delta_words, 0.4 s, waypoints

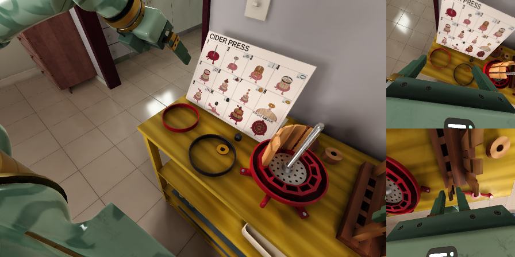R 400 404 98, -1 100 0, 74 1 -67, 26. L -66 200 416, 36 77 52, 83 0 -56, 110. Base. Camera 1331, 0 75 66, 100 0 0

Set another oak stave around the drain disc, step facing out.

R right 0 tipaway 0 close 26 L right 0 B500500500
